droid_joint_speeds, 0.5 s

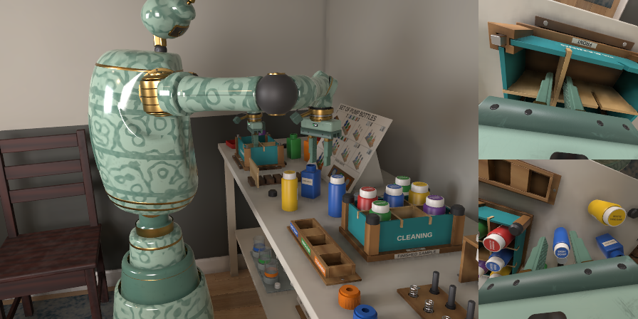R joints 99 44 -94 99 124 -105 59, 498 -216 991, 0 0 -100, -50 86 0, 40. L joints 77 72 -87 96 107 -88 51, 445 442 878, 0 1 -100, 0 100 1, 20. Torso joints 326. Base. Camera 79 -1315 1325, 16 95 -27, 98 -17 -4

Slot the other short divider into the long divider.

[0.00, 0.00, 0.00, 0.00, 0.00, 0.00, 0.00, 0.63, 0.08, 0.04, 0.03, 0.06, 0.09, -0.13, 0.06, 0.82, 0.000, 0.000, 0.000, 0.000]
